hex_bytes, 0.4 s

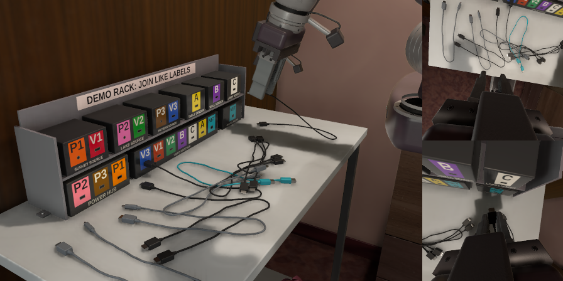R 149 343 1300, -35 90 27, 26 -19 95, 19. L 98 195 743, -25 95 17, 53 -1 85, 30. Base. Camera 490, 0 38 93, 100 -1 0

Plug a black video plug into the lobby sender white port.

9478ED9178AB79CBE3E5C8018047FF800800800AE6800800800
